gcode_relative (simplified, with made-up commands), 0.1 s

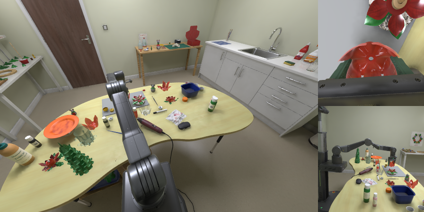R 821 127 91, 0 0 -100, -85 -53 0, 85. Base. Camera -84 -16 738, 73 -15 -66, -20 -98 0

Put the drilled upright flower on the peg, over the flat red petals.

G91 G1 X-0.1 Y-10.5 Z5.4 A0.0 B0.0 C4.1 S83.2
